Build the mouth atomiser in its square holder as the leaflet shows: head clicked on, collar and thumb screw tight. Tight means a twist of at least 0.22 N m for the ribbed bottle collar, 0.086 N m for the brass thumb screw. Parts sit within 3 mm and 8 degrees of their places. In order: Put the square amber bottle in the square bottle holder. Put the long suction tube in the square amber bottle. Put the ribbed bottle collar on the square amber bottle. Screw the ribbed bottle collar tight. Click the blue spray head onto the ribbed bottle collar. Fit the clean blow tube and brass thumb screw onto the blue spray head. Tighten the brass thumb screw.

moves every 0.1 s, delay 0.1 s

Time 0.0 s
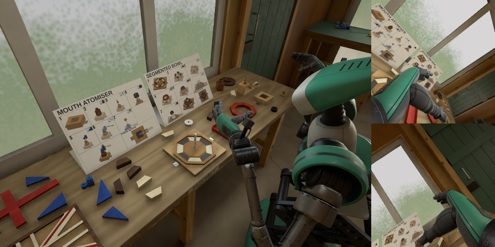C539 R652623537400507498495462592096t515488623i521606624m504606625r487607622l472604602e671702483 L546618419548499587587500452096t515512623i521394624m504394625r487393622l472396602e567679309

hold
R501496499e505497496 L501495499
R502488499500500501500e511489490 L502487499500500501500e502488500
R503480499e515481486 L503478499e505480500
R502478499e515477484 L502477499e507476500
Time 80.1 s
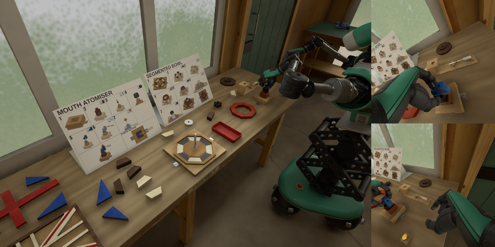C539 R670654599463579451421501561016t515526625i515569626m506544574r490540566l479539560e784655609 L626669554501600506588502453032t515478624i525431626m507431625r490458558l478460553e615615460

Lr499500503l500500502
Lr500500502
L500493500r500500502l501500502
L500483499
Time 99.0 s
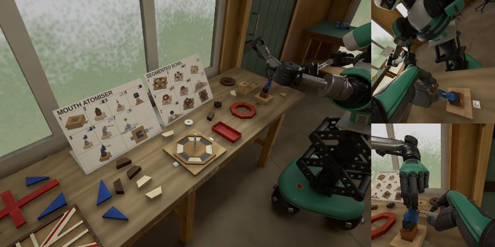C539 R643662569426563477443458570002t515534624i516557626m507545562r490543556l478542551e761649613 L630656558507600497403507521011t515466624i524441625m506439625r490457555l478458551e617615488

hold
L500500501
L500501500
hold
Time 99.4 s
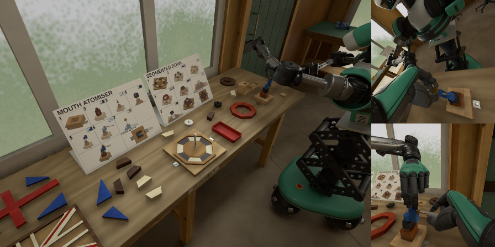C539 R643663569426563477443458571002t515534624i516557626m507545562r490543556l478542551e761649613 L630656558507600497403507521011t515466624i524441625m506439625r490457555l478458551e617615488

hold
Lt501488496i498508497
hold
Rt500506498i501494498 L500500500500499500500t501494499i499504499m500504499
Rt499500500i500499500 L500500500500498500500t500499500i500499500m500500501
Rt500499500i500501500 L500500500500494500500t500501500m500499500
Rt501498500i500502500 L500501500500488500500t500501500i500498500m500498500
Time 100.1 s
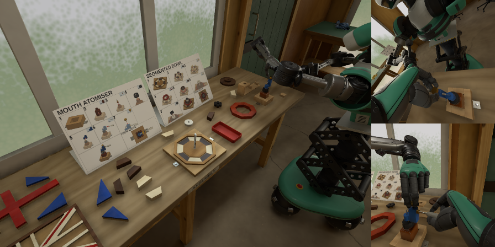C539 R643662569426563477443458571004t515533624i516558626m507545562r490543556l478542551e761649613 L631656558507600497402507519013t515467625i524440625m505438626r490457555l478458551e617615487

Rt501498500i500502500 L500501499500476501500t500502500i500498500m500498499
Rt501497500i500503500 L500500498500461501500t500503500i500497500m500497500e492498459
Rt500494500i499508500m500499504r500498504l500499503 L501499498500451501500t500506500i500494500m500494500r500502504l500501503
Rm500500505r500499504 L501498498501447501500m501494500e498494443
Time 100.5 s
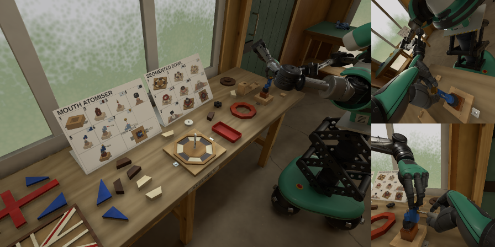C539 R643663569426563477443458571008t516530624i516561626m507545562r490543556l478542551e761649613 L631657558506600499403505477019t514470625i524437625m505434625r490457556l478458551e615615478

Rt499497500m500499504r500498507l501498506 L502498499501447501500t501504500m501495500r500502507l501502506
Rm500498505l500499504 L502498499500447501500m501500500r500500504l500501504
Rm500498505r500500504l500500502 L502499500500448500500m500502500r500500504l500500503
Rm500500503r500500502l500500502 L502498501501450500500m500503500r500500502l500500502e508490471
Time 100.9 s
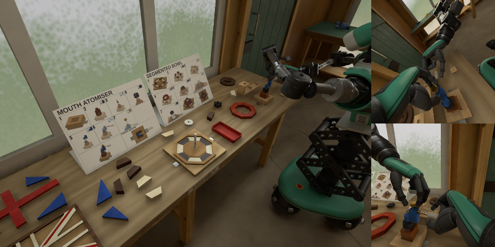C539 R643662569426563477443458570014t515526624i515568626m507543569r490541563l478540557e761649613 L631657558502600502445503417028t515474625i524432625m507430625r490459562l478460557e615613457

Rm500500502r500500502 L502499500500453500500r500500502
Rm500500502 L502498500500454501500r500500502
Rm500500502r500499502l500500502 L502499501499453501500l501500501
Rm500500502 L502499502499451501500r500501501e501481516
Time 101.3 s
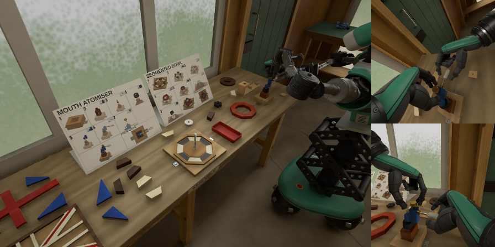C539 R643662569426563477443458570014t515526624i515568626m507543572r490541565l478539558e762649613 L631657558500600502510502401027t515474625i524432625m506432625r490459565l478460558e618609449

L501499501499448500500r500501501
Rm499501502 L500499501499447500500l500501501e504472539
L500499501499446500500
L499499501499446501500
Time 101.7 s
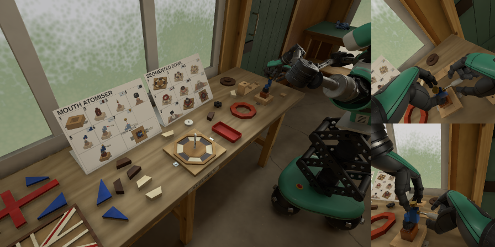C539 R643662569426563477443458571014t515526624i515568626m506543574r490540566l478540560e761649613 L631657558500600501574501433027t515474625i524432625m506432625r490460566l479461559e619601459

L500499501498446500500e512480555
L500499501498447500500
L500499501498449500500e516489548
L500499500499466500500
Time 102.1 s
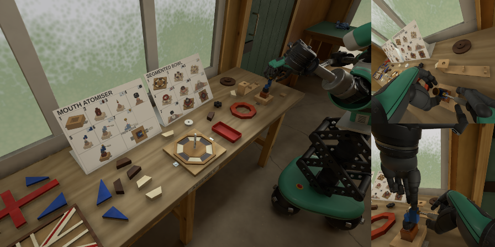C539 R643662569426563477443458571014t515526624i515568626m506544574r490540566l478540560e761649613 L631656559500600500600500503027t515474625i524432625m506432625r490460566l479461560e623593480

L500499500499485500500
hold
hold
hold
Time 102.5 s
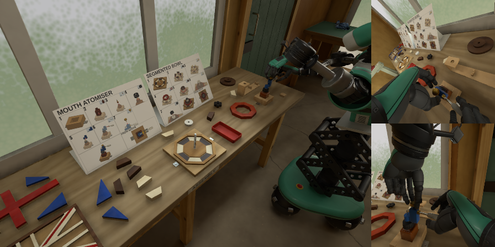C539 R643662569426563477443458570014t515526624i515568626m506544574r490540566l478540560e761649613 L631656559500600499597500525027t515474625i524432625m506432625r490460566l479461560e625591487

hold
L502499501
L504499501
hold
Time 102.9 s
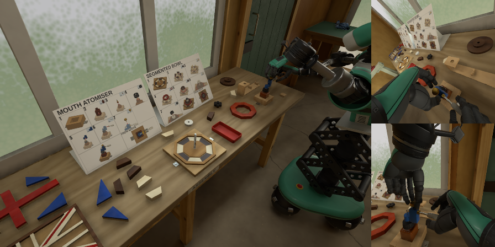C539 R643663569426563477443458571014t515526624i515568626m506544574r490540566l478540560e761649613 L631656559500600499597500525027t515474625i524432625m506432625r490460566l479461560e625591488

hold
L500500500
hold
L500500500500501500500t500497500i499503500m500503500
L500500500500502500500t500495500i499505500m500505500
L500500500500504500500t500495500i500505500m500505500
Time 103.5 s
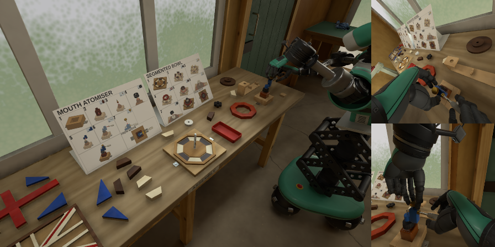C539 R643663569426563477443458571014t515526624i515568626m506544574r490540566l478540560e761649613 L632656559500600499597500524024t515473625i524433625m506434625r490460566l479461560e626591488

L500499499500506500500t500495500i500505500m500505500
L500499499500507500500t500495500i500505500m500505500
L500499500500512500500t500495500i500505500m500505500
L500500500500519500500t500498499i500501499m500501499
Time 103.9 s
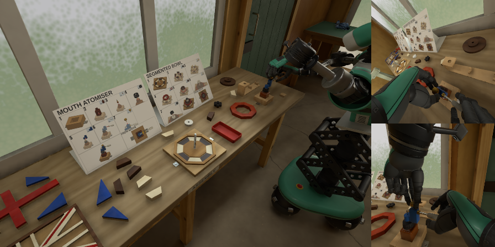C539 R643663569426563477443458570014t515526624i515568626m506544574r490540566l478540560e761649613 L632656559500600499599500515015t515469625i524439626m506439626r490460566l479461560e625592486

L500500499500531500500t500493497i499503498m500503498r500500499l500499499
L500500499501543500500t500487495i499504498m500505497r500500497l501500497e488508458
L500499499501550500500t500485495i499506498m499507497
L500499498501551500500r500500497l501499497
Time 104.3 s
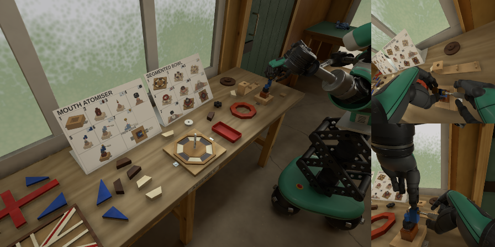C539 R643662569426563477443458570014t515526624i515568626m506544574r490540566l478540560e761649613 L632656559500600499594500466013t516467624i524439625m507439625r490460564l479461558e621594476

L500500499500551500500t500487496i499507498r500500497l501500497e492522453
L500499499500551500500r500500497
L500499500501551499500r500500497l500500498
L499499500501550499500e498520476
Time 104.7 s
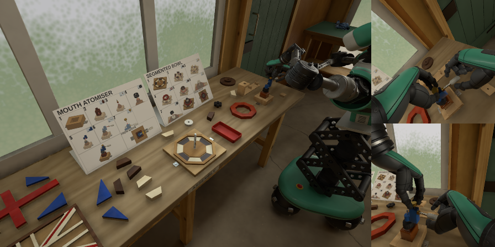C539 R643663569426563477443458571014t515526624i515568626m506544574r490540566l478540560e761649613 L632656559499600498547498412012t516467624i524440625m506440625r490460561l480461555e618602457

L499499500501549499500t499487496r500499497l500500498
L499499500501549499500
L499499500501549499500l500499498
L499499500500550499500e495507520
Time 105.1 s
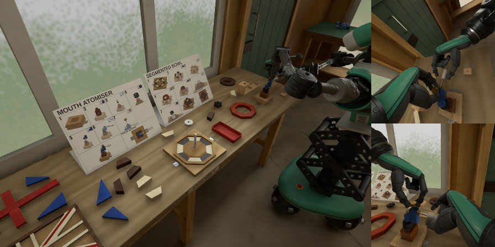C539 R643662569426563477443458571014t515526624i515568626m506544574r490540566l478540560e761649613 L632657558499600499478499403012t516467624i524440625m506440625r491459558l479461553e617609452

L499499501500551499500r499499499
L500499501500552499500
L501500501500552499500e497507544
L501500501500552499500r500499499l500499499
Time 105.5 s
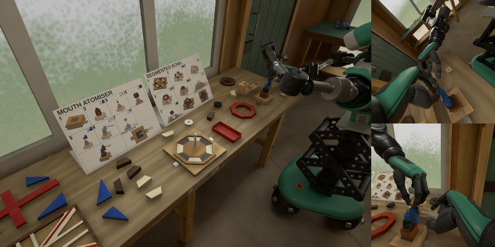C539 R643663569426563477443458570014t515526624i515568626m506544574r490540566l478540560e762649613 L631656558499600500418499442012t516467624i524440625m505440625r490459557l479459552e615613463

L500499501499552500500e504501551
L500499501499550500500
L501499500499535500500
L501499500499516500500
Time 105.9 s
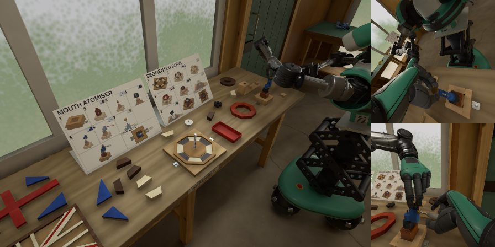C539 R643663569426563477443458571014t515526624i515568626m506544574r490540566l478540560e761649613 L631656559500600500400500510012t516467624i524440625m505440625r490458556l478459551e616614482

hold
hold
hold
hold
hold
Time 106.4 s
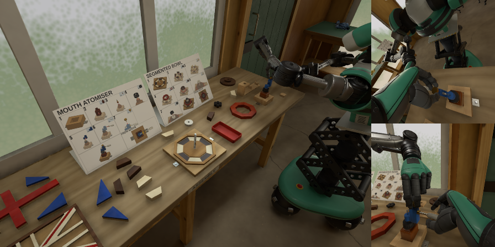C539 R643663569426563477443458571014t515526624i515568626m506544574r490540566l478540560e761649613 L631656559500600499401500517012t516467624i524440625m505440625r490458556l478459551e617614486

hold
L501498500
Lt498487496m501506497r500499500
hold
L500499499
L500499499500499500500t499492498i499504499m500504499
